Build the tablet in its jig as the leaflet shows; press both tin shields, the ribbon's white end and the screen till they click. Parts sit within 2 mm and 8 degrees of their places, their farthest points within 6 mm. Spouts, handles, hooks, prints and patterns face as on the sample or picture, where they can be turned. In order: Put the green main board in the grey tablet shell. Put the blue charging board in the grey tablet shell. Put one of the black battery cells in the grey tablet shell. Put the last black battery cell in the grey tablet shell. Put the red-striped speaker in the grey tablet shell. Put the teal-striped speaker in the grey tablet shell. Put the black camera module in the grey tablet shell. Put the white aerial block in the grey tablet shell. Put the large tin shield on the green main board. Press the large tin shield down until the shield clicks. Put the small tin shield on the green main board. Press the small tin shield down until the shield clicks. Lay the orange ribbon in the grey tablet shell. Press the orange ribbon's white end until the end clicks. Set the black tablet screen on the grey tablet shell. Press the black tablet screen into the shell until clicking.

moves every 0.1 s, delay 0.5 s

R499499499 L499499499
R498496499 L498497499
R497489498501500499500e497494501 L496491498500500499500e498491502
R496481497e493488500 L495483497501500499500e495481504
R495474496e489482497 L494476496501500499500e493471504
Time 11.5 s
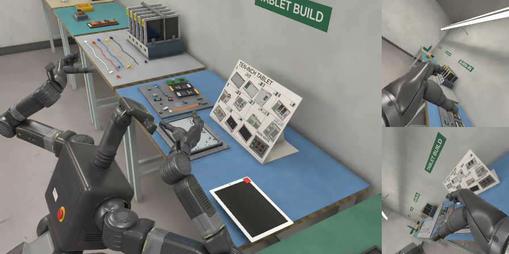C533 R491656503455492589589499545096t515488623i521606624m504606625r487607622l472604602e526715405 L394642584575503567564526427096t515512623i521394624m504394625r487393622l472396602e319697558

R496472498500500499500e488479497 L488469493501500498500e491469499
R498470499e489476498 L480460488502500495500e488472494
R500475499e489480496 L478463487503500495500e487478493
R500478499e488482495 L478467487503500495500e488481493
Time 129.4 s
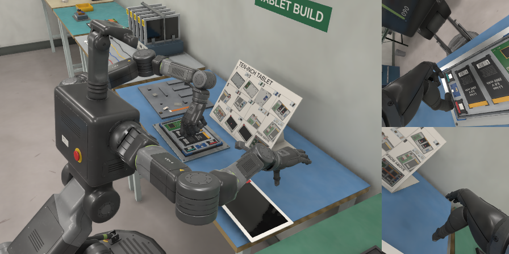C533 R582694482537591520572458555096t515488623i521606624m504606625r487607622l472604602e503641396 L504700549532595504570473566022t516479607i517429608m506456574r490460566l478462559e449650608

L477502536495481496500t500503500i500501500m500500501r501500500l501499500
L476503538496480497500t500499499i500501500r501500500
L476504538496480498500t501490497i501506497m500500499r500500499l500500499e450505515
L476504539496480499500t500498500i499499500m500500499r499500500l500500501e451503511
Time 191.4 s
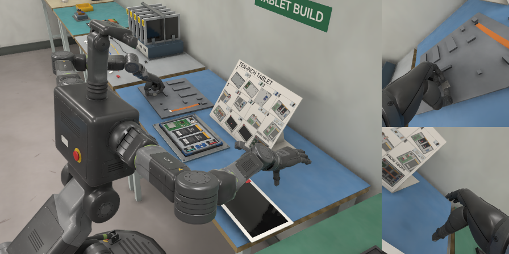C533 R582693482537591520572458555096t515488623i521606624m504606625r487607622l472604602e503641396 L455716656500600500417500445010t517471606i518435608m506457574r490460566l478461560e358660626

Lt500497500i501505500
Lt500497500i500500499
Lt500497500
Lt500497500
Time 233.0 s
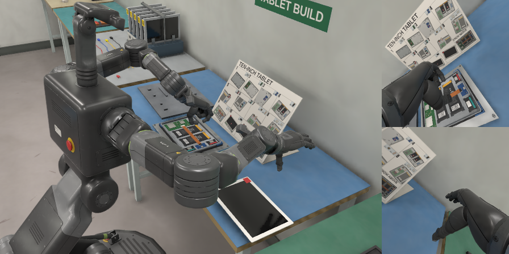C533 R582676482538590521572457555096t515488623i521606624m504606625r487607622l472604602e502627395 L510690549501600500411501455007t517469606i518437608m506457574r490460566l479461559e444639606

R499480501e502482500 L499481500e497502492
R500486501e502484500 L499486500e497506492
L499494501e498513493
Le500514494
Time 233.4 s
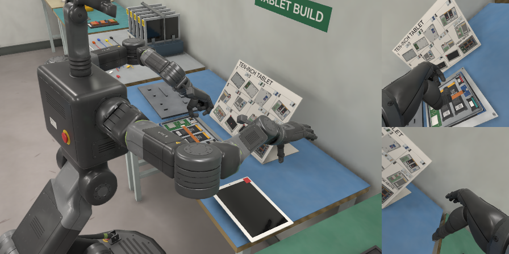C533 R582667482538590520572458555096t515488623i521606624m504606625r487607622l472604602e503618395 L510680549501600500411501455007t517469606i518437608m506457574r490460566l479461559e441637604

R499499501500500501500
L499498500500500500500
L499498500
hold
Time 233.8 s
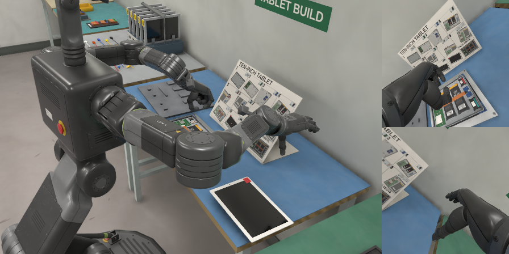C533 R582661482538590520572458555096t515488623i521606624m504606625r487607622l472604602e504612395 L510675549501600500411501455007t517469606i518437608m506457574r490460566l479461559e440639601

B498501497
B492503487
R498498500 B484506471
B475510455
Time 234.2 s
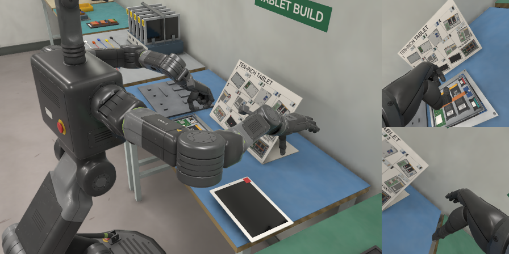C533 R582662482537591520572459555096t515488623i521606624m504606625r487607622l472604602e504612395 L510675549500600500411500455007t517469606i518437608m506457574r490460566l479461559e440641601

B468514443
B463516435
B461517431
B461517431
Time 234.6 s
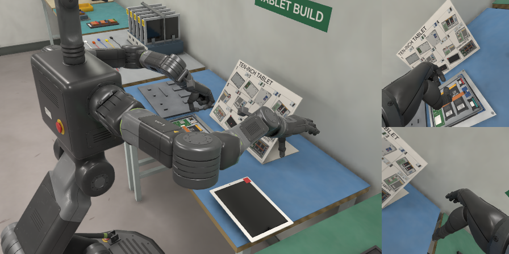C533 R579662474537591518575459552096t515488623i521606624m504606625r487607622l472604602e496612390 L510676545500600500409500459007t517469606i518437608m506457574r490460566l479461559e441641598

B463517435
B469514444
B476511455
B483507469
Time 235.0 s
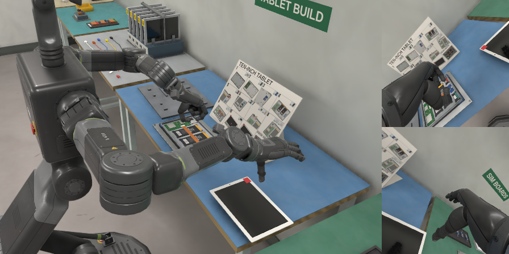C533 R554661439541591511583458537096t515488623i521606624m504606625r487607622l472604602e459611373 L499675522501600500403501477007t517469606i518437608m506457574r490460566l479461559e443641588

B492503486
hold
hold
hold
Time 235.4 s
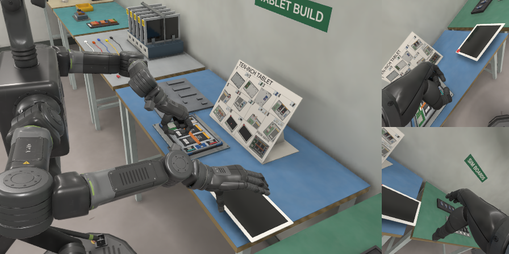C533 R527661413542591504588458522096t515488623i521606624m504606625r487607622l472604602e422612363 L487675503501600500400501494007t517469606i518437608m506457574r490460566l479461559e443641578

hold
hold
hold
hold
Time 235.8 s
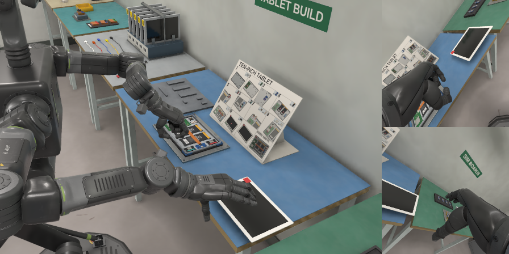C533 R524662409542591503589459520096t515488623i521606624m504606625r487607622l472604602e417612363 L486675500500600500400500496007t517469606i518437608m506457574r490460566l479461559e443641576

hold
R499501502502501501500t500501501i500499501m500498500r500498500l500499501 L499500507497500501500
R497503504505502503500t500507501i500493501m500493500r500493500l500495503 L498501517494500501500
R494507507510504506500t500511501i500488501m500488500r500488500l500492504 L496504534488500502500
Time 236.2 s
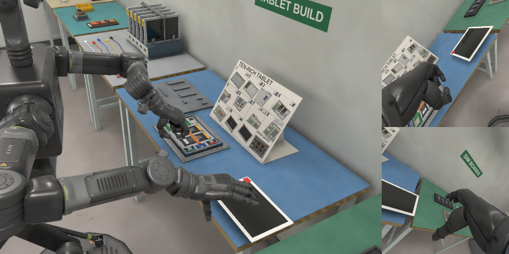C533 R524661409542591503589459520096t515488623i521606624m504606625r487607622l472604602e417612363 L486675501501600500400501496007t517469606i518437608m506457574r490460566l479461559e443641576

R492511509514506509500t500515501i500486501m500488500r500488500l500492504 L494506548483500503500
R491513510515506510500t500513500i500488500m500488500r500488500l501492504 L493509558481499502500
R491512510516507511500t500512500i500489500m500488500r500488500l501493503 L492509561481497500500e442516560
R491511510516507511500t500513500i500489500m500488500r500488500l500490502 L491509561483496498500e438510554
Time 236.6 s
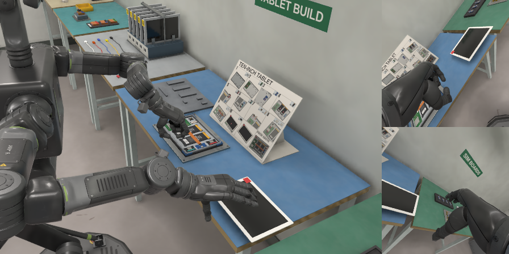C533 R523662410540591505590459518096t515490624i521603625m504604625r488604622l472603603e417612363 L486675503499600497400499496007t517469606i518437608m506457574r490460566l479461559e441642580

R491511510516507511500t500514500i500489500m500488500r500488500l500488501 L491509560485494497500e436506547
R491511510516507511500t500511500i500488500m500488500r500488500l500489500 L491510560489493495500
R491510511516507511500t500509500i500488500m500488500r500488500l500489500 L491509561492492494500
R491509512516507511500t500508500i500494500m500495500r500495500l500489500 L490509561495492493500
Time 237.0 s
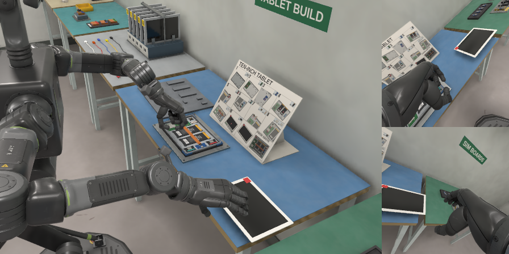C533 R520667414529593521595470503065t515507624i521586626m504588625r488588622l473592608e417613363 L483679523497596472400496495007t517469606i518437608m506457574r490460566l479461559e423650604

R491508512515508511500t500502500i500495500m500495500r500495500l500496500 L490509559497491492500
R491508512515508512500t500503500m500497500l500496500 L490509558501491491500
R491508512515508512500t500502499i500496499m500498499 L491509559504491491500
R492507512515507512500t501512497i500493498m500496499 L491509558508492491500
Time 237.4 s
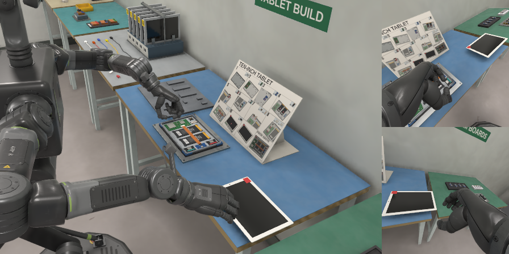C533 R516672419518590540598486488036t515521624i521572626m504573625r488573622l473578609e418614363 L480682547507590457401501486007t517469606i518437608m506457574r490460566l479461559e397652620

R492506512515507512500t500502500i500499500m500499500 L491510558511493491500
R492505512515507512500t500507499i500497500m500498500 L491509556513495492500
R492505512514508512500t499495502i500504501m500501501 L491509556515496492500
R493504512514508512500 L492509555517498492500
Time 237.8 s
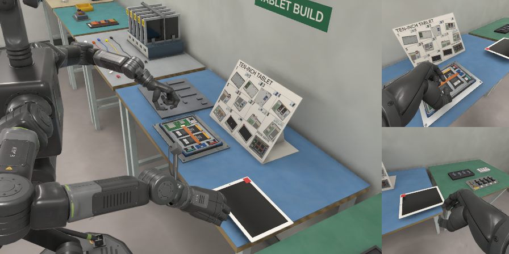C533 R512675424510581557597505476027t515525624i521567625m504568625r488568622l473571609e419615363 L477686570522588459404512475007t517469606i518437608m506457574r490460566l479461559e376647627

R493504512514508513500t500495501 L492509553519499493500
R494503511514508513500 L493508551520501493500
R494502511514507513500 L494508545519502494500
R494502511514507513500 L496506534514503496500
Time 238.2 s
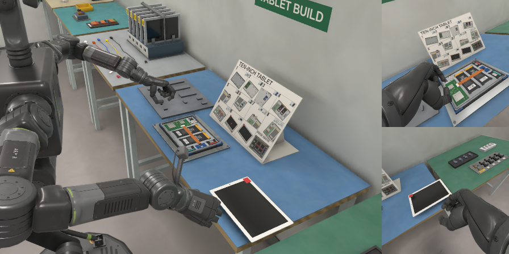C533 R509677429504569572591527470018t515531623i521564625m504566625r488568622l473570609e419617363 L474690594536590476409528471007t517469606i518437608m506457574r490460566l479461559e363640629

R494501512514507513500 L497504521509502498500
R495501511514508513500 L499501511
R495500511514508513500
R495500510513508513500
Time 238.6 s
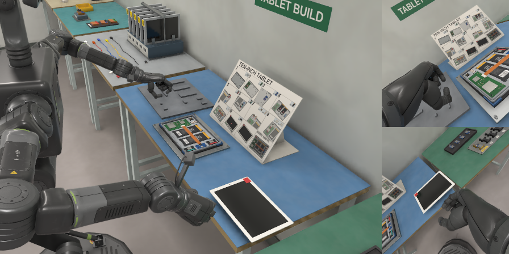C533 R506678434502554584581549468025t515527624i521567625m504567626r488568622l473570609e420619363 L471693615545590500412544482007t517469606i518437608m506457574r490460566l479461559e356636629

R495500510513508514500
R496499510513507514500
R496499510513507514500
R497498510513507514500
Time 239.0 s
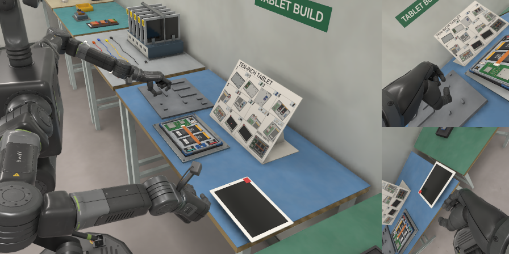C533 R504678439503536593567568471025t515527624i521567625m504567626r488568622l473570609e421620363 L470694621546588506413547487007t517469606i518437608m506457574r490460566l479461559e355635629

R497498510513507514500
R498498509513507513500
R498498509513508514500
R498497508513508515500
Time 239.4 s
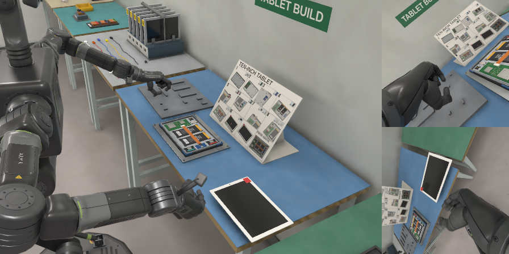C533 R502677443508520598549584479025t515527624i521567625m504567626r488568622l473570609e422622363 L471694621546588506413547487007t517469606i518437608m506457574r490460566l479461559e355636629

R498497508513507515500
R499497508513506514500
R499497507513506514500
R500497507512507515500
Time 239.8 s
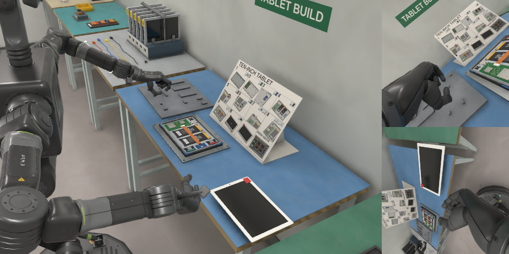C533 R501676447516504599531595491025t515527624i521567625m504567626r488568622l473570609e422624363 L471694621546588506413547487007t517469606i518437608m506457574r490460566l479461559e355636629

R500497506512507515500
R500496506512507515500
R501496506512506515500
R501496506512506515500
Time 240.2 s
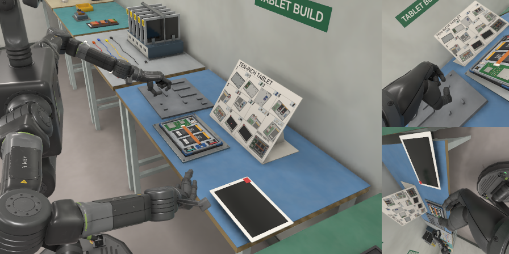C533 R501674450526490596510599508025t515527624i521567625m504567626r488568622l473570609e423626363 L471694621546588506413547487007t517469606i518437608m506457574r490460566l479461559e355636629

R502496505513506515500
R502497505513506515500
R502497505513506515500
R502497504512506516500
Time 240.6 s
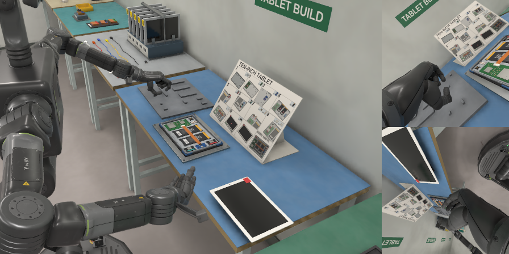C533 R501673453538481590491597524025t515527624i521567625m504567626r488568622l473570609e424628364 L471694621546588506413547487007t517469606i518437608m506457574r490460566l479461559e355636629

R503497503511506515500
R502497502507504509500
R501498501503501504500
hold
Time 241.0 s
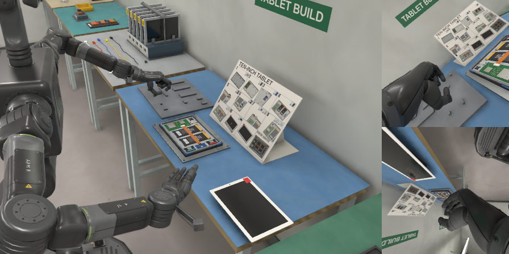C533 R502671454550475583474587542025t515527624i521567625m504567626r488568622l473570609e425630364 L471694621546588506413547487007t517469606i518437608m506457574r490460566l479461559e355636629

R501500500
hold
hold
hold
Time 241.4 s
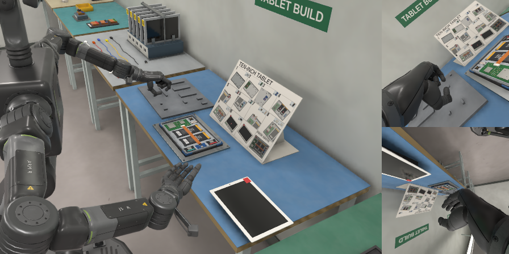C533 R503670455559474577465577553025t515527624i521567625m504567626r488568622l473570609e425631364 L471694621546588506413547487007t517469606i518437608m506457574r490460566l479461559e355636629

R501500500 L501500500
hold
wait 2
R502499501505503506500
R503498502510505512500
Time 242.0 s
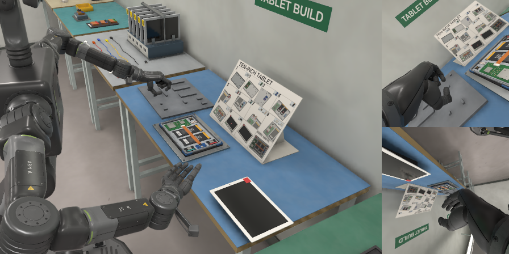C533 R504670455558474577465577552025t515527624i521567625m504567626r488568622l473570609e425631364 L471694621546588506413547487007t517469606i518437608m506457574r490460566l479461559e355636629

R504497503512506515500
R504497502512505515500
R504498502512505515500
R505499502513505516500
R505499501513506516500
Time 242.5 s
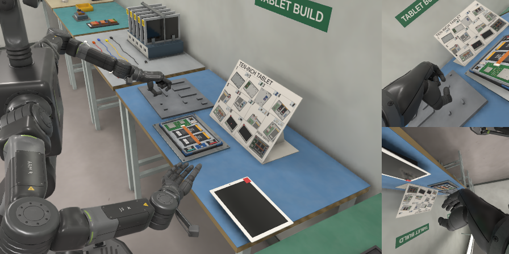C533 R504670455561474575462573557025t515527624i521567625m504567626r488568622l473570609e425632365 L471694621546588506413547487007t517469606i518437608m506457574r490460566l479461559e355636629

R505499501512505516500
R505499500512505516500
R506499500513505515500
R506500500513505515500
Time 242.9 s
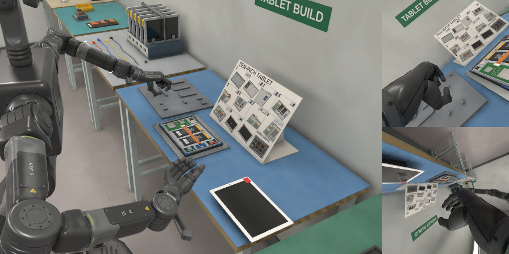C533 R506670456572476565453553571025t515527624i521567625m504567626r488568622l473570609e426635365 L471694621546588506413547487007t517469606i518437608m506457574r490460566l479461559e355636629

R506500500513505515500
R506500499512505516500
R506501499512505516500
R506502499512505515500
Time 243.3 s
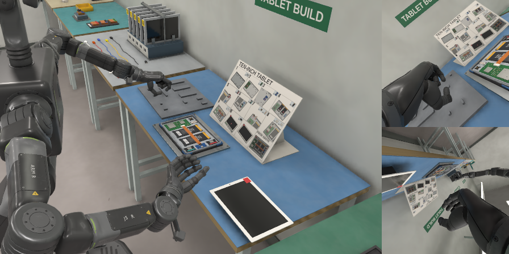C533 R508670455581483556450529581025t515527624i521567625m504567626r488568622l473570609e426637366 L471694621546588506413547487007t517469606i518437608m506457574r490460566l479461559e355636629

R507502499513505515500
R507502498513505515500
R507503498513505515500
R506504498513505515500e503503502
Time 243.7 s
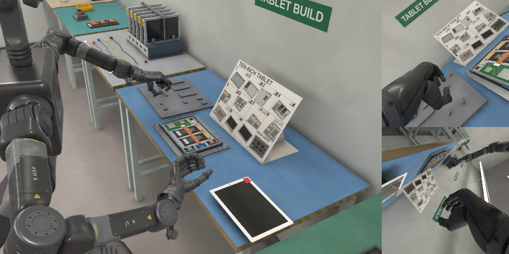C533 R511670455587492548452503588025t515527624i521567625m504567626r488568622l473570609e426639366 L471694621546588506413547487007t517469606i518437608m506457574r490460566l479461559e355636629

R506504498513505515500e501503501
R507504497512505515500
R507505497512505515500
R507505496513505515500
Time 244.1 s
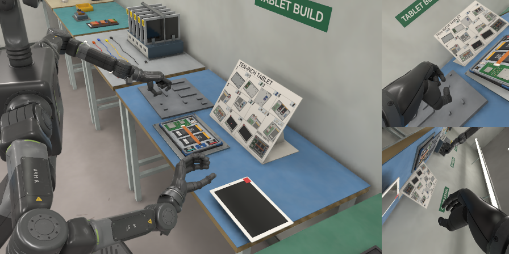C533 R514672454591503541460477589025t515527624i521567625m504567626r488568622l473570609e426642367 L471694621546588506413547487007t517469606i518437608m506457574r490460566l479461559e355636629

R506506496513505515500
R506507496513505515500
R506507497513506515500
R506507497513506515500
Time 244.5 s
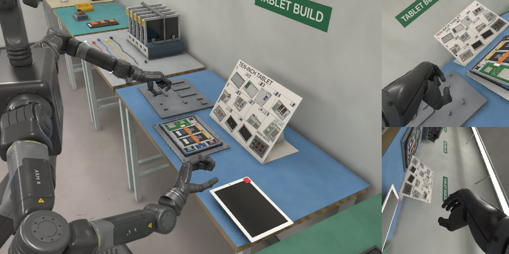C533 R516674453592516537474455585025t515527624i521567625m504567626r488568622l473570609e427644367 L471694621546588506413547487007t517469606i518437608m506457574r490460566l479461559e355636629

R506508497514506515500
R506508496514505514500
R505510495513506514500
R505510495513506514500
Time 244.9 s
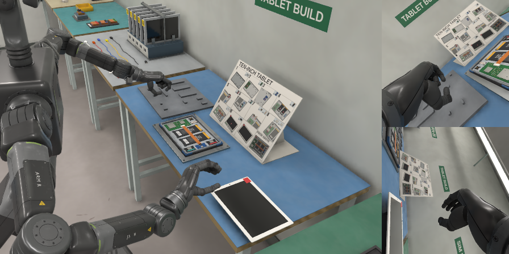C533 R519677451589529534491436576025t515527624i521567625m504567626r488568622l473570609e426647368 L471694621546588506413547487007t517469606i518437608m506457574r490460566l479461559e355636629

R505510496513506514500
R505511496513506514500
R504512496513506514500
R504512495514507514500
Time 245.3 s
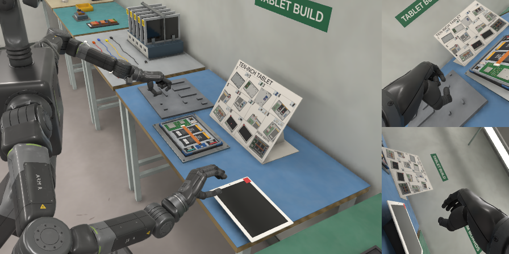C533 R521681450585540534511423562025t515527624i521567625m504567626r488568622l473570609e426650369 L471694621546588506413547487007t517469606i518437608m506457574r490460566l479461559e355636629

R504512495513506514500e500505502
R503509496510505511500
R502505498506503507500
R501502499503502503500
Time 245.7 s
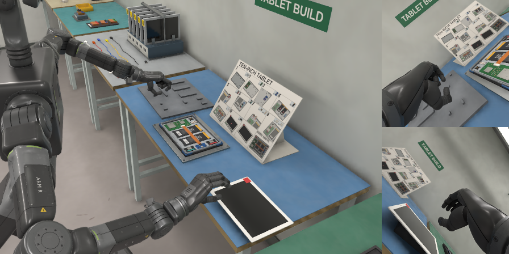C533 R523686448579550536532417546025t515527624i521567625m504567626r488568622l473570609e425654370 L471694621546588506413547487007t517469606i518437608m506457574r490460566l479461559e355636629

hold
R500500500
hold
hold
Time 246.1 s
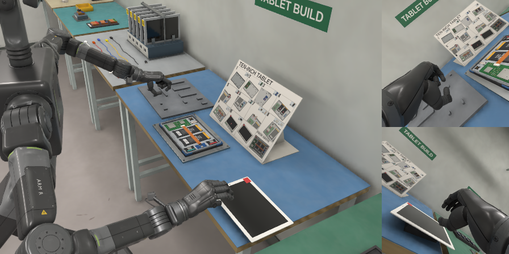C533 R524690447573557539549418529025t515527624i521567625m504567626r488568622l473570609e425656371 L471694621546588506413547487007t517469606i518437608m506457574r490460566l479461559e355636629

R499509498
R499520496
R503531498
R507534502
R509533505
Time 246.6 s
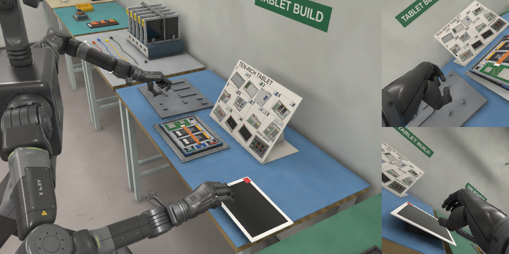C533 R524691447572557539550418527025t515527624i521567625m504567626r488568622l473570609e424656371 L471694621546588506413547487007t517469606i518437608m506457574r490460566l479461559e355636629

R510527505
R512518506
R514510507
R514503507
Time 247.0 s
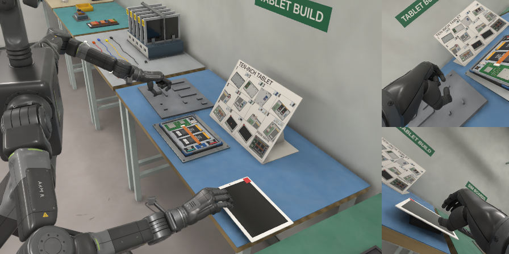C533 R524700446572557539550418527025t515527624i521567625m504567626r488568622l473570609e425663374 L471694621546588506413547487007t517469606i518437608m506457574r490460566l479461559e355636629

R512500506
R508499504
R505500502 L500499499
R502500501
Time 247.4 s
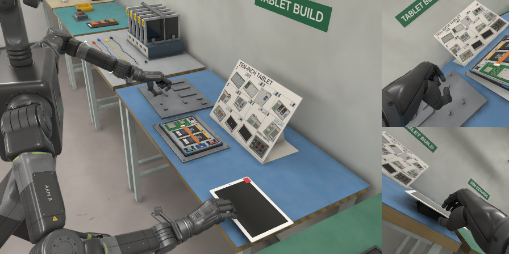C533 R528710448572557539550418527025t515527624i521567625m504567626r488568622l473570609e428669380 L471694621546588506413547487007t517469606i518437608m506457574r490460566l479461559e355636629

hold
hold
hold
Rt500503500i500497500m500497500r500497500l500497500
